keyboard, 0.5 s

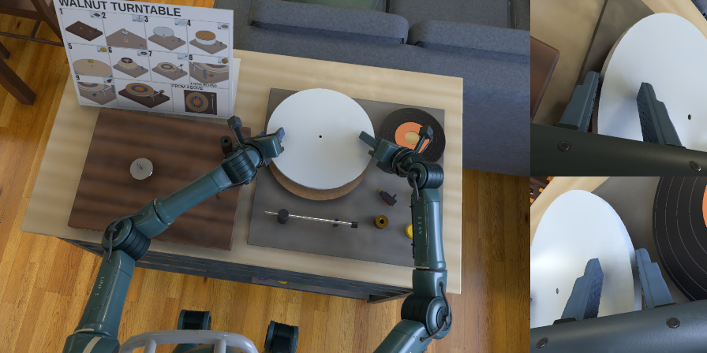R 275 1092 464, -41 60 69, 81 58 -3, 34. L 23 1090 476, 37 65 66, 88 -47 -3, 39. Base. Camera 1137, 0 95 31, 100 0 0

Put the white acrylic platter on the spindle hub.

R> r11 x5 L> r10 x2
